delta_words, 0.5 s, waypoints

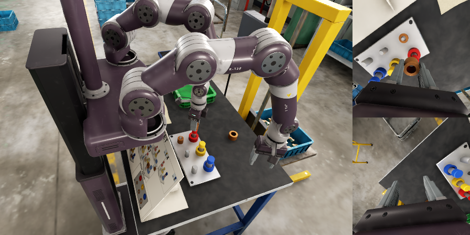R 364 680 461, 0 100 -1, -98 1 18, 63. L 128 733 696, 1 100 0, 37 0 93, 37. Base. Camera 1660, 4 70 71, 100 -5 0

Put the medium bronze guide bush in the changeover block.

R right 0 L left 29 down 30 near 102 tipaway 0 close 10 B500500500
